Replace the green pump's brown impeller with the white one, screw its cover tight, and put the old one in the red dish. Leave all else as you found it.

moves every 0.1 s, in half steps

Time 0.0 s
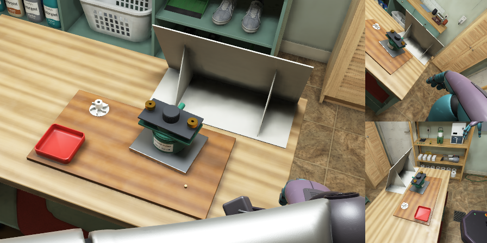C548 R546644330500600500520500598096t515488623i521606624m504606625r487607622l472604602e465582282

R506504502
hold
Ri501500500r500489501l500498501
Ri502500500m501500500r500458494l502476507
Ri502500500m502500500r502437467l506446496
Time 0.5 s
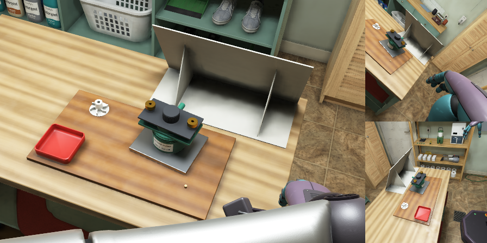C548 R546644330500600500520500598096t515488623i522605624m504606625r487588622l472597606e465582282

Rm502500500r503451448l507440468
Rr502479458l505464455
Rl501490466
hold
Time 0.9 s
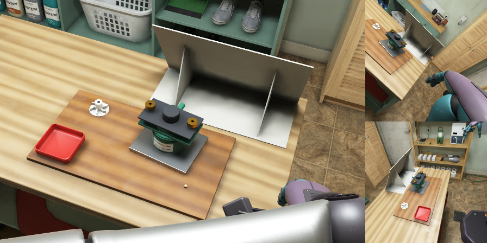C548 R546644330500600500520500598096t515488623i523606624m506606625r490539571l479538566e465582282

Rr500500498l500502495
Rr500500498l500501497 B504500500
Rr500500498l501500498 B514501500
Rr500500498 B528502500
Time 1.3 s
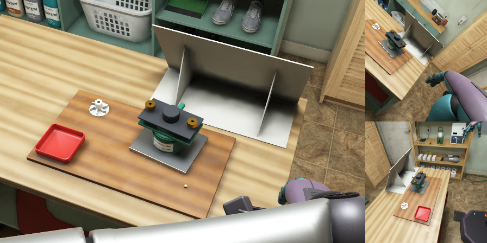C548 R546644331500600501520499598096t515488623i523606624m506606625r490539568l478539560e465582284

B542504500
B553505500
Rr500501499 B560505499
B563504498
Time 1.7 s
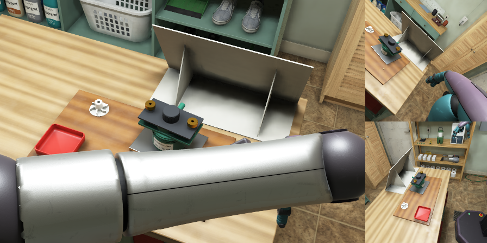C548 R549645355500600500520500598096t515488623i523606624m506606625r490539567l479539560e466582304

B563503498
B560503500
B553504501
B543505501
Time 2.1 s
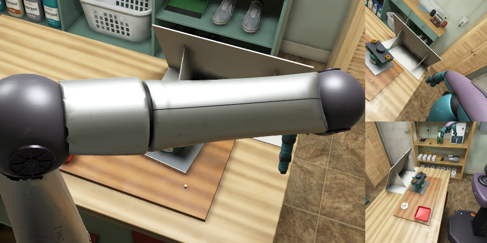C548 R553645378500600500520500598096t515488623i523606624m506606625r490540567l479539560e467582325

B531504501
B518502501
hold
hold
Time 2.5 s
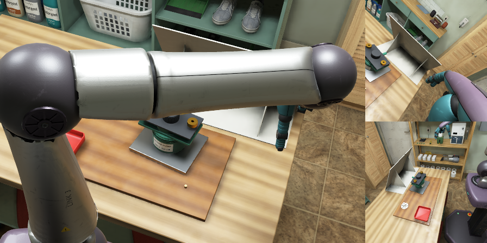C548 R553644387500600500520500598096t515488623i523606624m506606625r490540567l479539560e468582333

hold
hold
hold
hold
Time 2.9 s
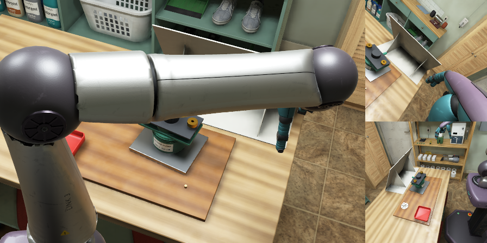C548 R553644387500600500520500598096t515488623i523606624m506606625r490540567l479539560e468582333

hold
hold
R481502524500508500500t500511501i500485501m500488500
R463508552500518500500
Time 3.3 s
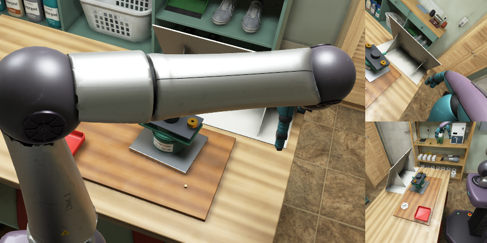C548 R552645389500600500522500598088t515494624i523596626m506599625r490540567l479539560e467582333

R439520585500526500500t500513501i501488500m500488500
R426532604500530500500t500512500i501489500m500488500
R419546615500532500500t500512500i500488500m500488500
R418558616501534498500t500511500i500488500m500488500
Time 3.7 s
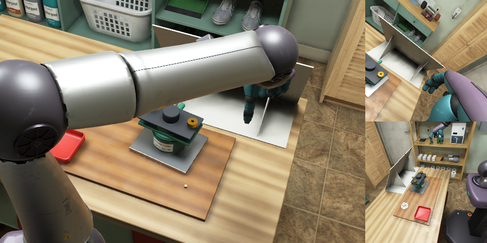C548 R541650404499600499538501593058t515509624i524580626m506584625r490540567l479539560e464582328

R419570613502534499500t500511500i500495500m500489500
R423582607502534499500t500508500i500496500m500495500
R429596599502534501500t500503500m500496500
R436606588502534501500t500498500i500499500m500499500
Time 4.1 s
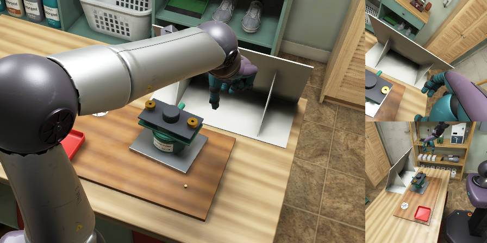C548 R529664421500600499554501584043t515518625i524575626m506576625r490540567l479539560e465582330

R452610568502532501500t500507499i500495499m500494499r500500498l500500499
R466604547502528499500t500502500i500499500m500499500r500500499l500501500
R480574526502520499500t500509499i499496500m500496499r500500499l500500499
Rt500498500i500502500m500502500r500500501l500500501
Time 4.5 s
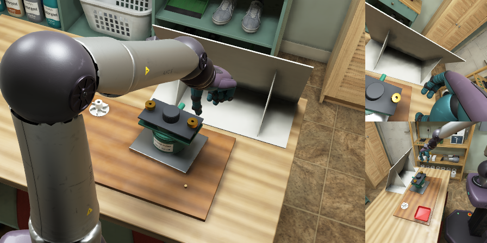C548 R523679429500600500566500575034t515523624i523572625m506572625r490540565l479539559e469582340

R496514501
hold
hold
hold
R500500500499522502500
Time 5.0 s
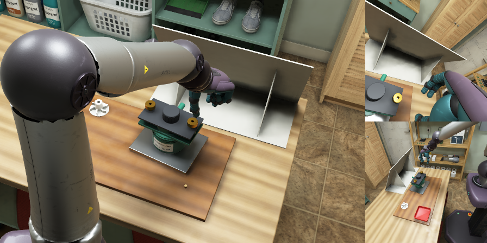C548 R523680429500600500567500575040t515519624i524574625m506574625r490540566l479539560e469582341

R497502503499544502500
R495504509499570502500
R494506515500588500500
R493510519501602498500
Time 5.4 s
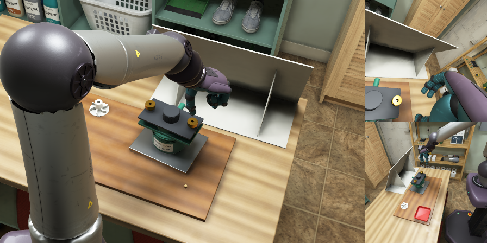C548 R522681430498600500586502551040t515519624i524574625m506574625r490540566l479539560e467583346

R492514523501616498500
R490522522499626498500
R487528523499632498500
R486534521498634499500
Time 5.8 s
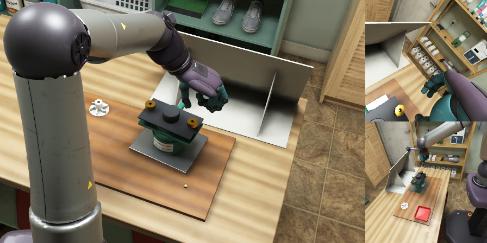C548 R521684434499600500599501488040t515519624i524574625m506574625r490540566l479539560e463588364

R486538521498636499500
R487542517500636500500
R490542514499636502500
R491542510499634502500
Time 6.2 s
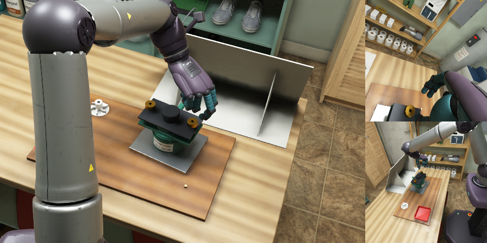C548 R519690438501600500565500424040t515519624i524574625m506574625r490540566l479539560e462601385

R494538507499634502500
R497534503499630502500
R499526502501616504500
R500520500501594504500
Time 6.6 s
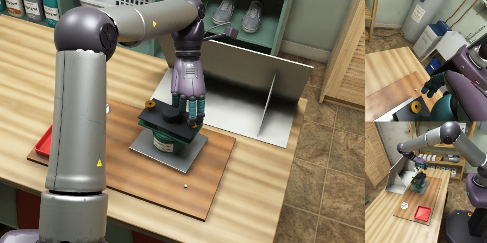C548 R518695439501600500500500400040t515519624i524574625m506574625r490540566l479539560e469613398

R501510498501560504500
hold
hold
R501500498
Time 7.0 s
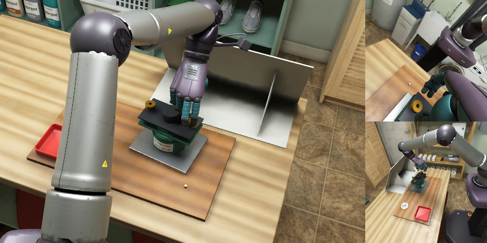C548 R518696439500600500475500403040t515519624i524574625m506574625r490540566l479539560e473616400

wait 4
R501498496
hold
hold
R501510496501514498500e512504501
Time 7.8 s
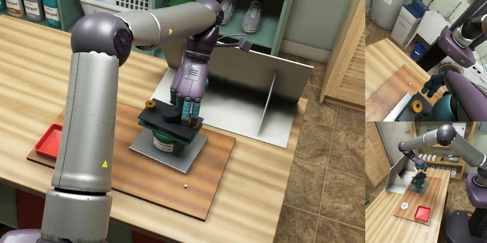C548 R518696439499600500474500403040t515519624i524574625m506574625r490540566l479539560e473616400

R501520496501526498500t500505500i500496500m500496500
R501528496501534498500
R501528498500534500500i500496500m500496500
R501524498500528500500t500504500i500496500m500496500
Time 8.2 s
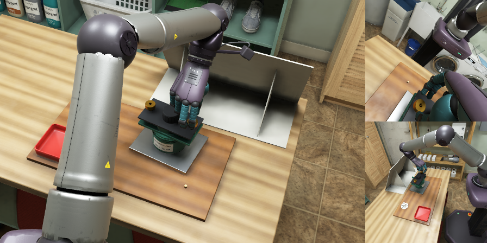C548 R518700439500600500460500408032t515524624i524571625m506570625r490540566l479539560e476617401

R501518498500522500500i500496500m500496500
R501510496502514501500t500503500i500496500m500496500
Rt500503500i500496500m500496500
Rt500499500i500496500m500496500
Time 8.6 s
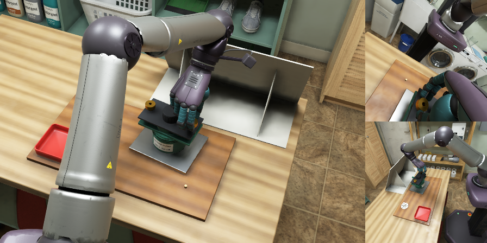C548 R518703439500600500451500413024t515526624i524565625m506565625r490540566l479539560e477619401

R501500498500498500500i500496500m500496500
R501500498500478500500i500496500m500496500
R501498498500452500500i500496500m500496500
R501498498500416500500t500504499i500499499m500499499
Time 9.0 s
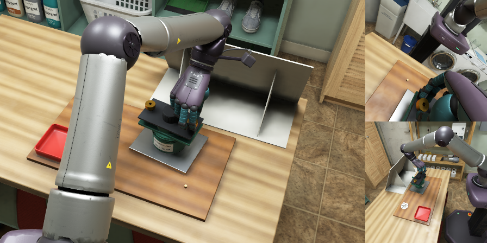C548 R518703438500600500459500409022t515525624i524562626m506562625r490540566l479539560e476618401

R501498498500386500500t501513497i499495498m500495497r500500498l500500498
R500498500501364498500t502522494i498491497m500491496r500500497l501500497
R501498498499356498500t502523493i498489496m500490495r500500497
R501496498499352498500t501522493i498488496m500489496r500500497l501501497
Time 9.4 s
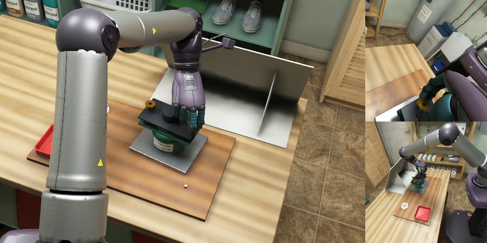C548 R518703439500600501524501403018t516528624i524562625m506561624r490540564l479539557e466612397

R501496498499352498500r500500497
R501496498498350499500r500500497l500500498e468422414
R499496498498350499500m499489495r500500497l500500498
R498498499500350500500
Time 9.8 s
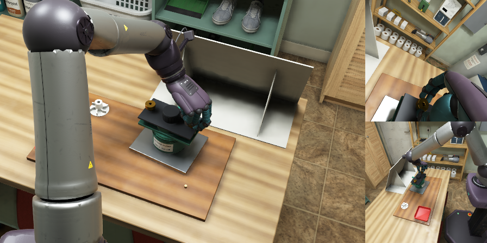C548 R519703439500600500587500451018t516528624i524561625m507560625r490540560l479540554e460600385

R499498498501350498500r500501497l500501498
R497498497501352498500
R497498497501356498500
R497498497502376501500r500501499l500501498
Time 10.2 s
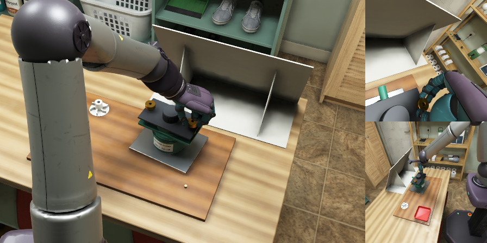C548 R519703439500600499596500529018t516528624i524561625m506560625r490541558l478541553e463591371

R497498495502400501500
R497498495502418501500
R497498495502428501500t500521493r499501499
R497498495502434501500
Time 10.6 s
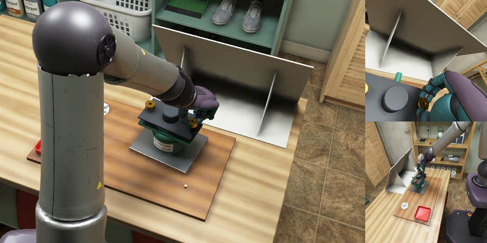C548 R518703439500600499569500573018t516529624i524562625m506561625r490542557l478542551e473588362

R500498494502442501500e592498451
R500498494500446500500
R499498496500448500500e602512447
R499498496499448502500
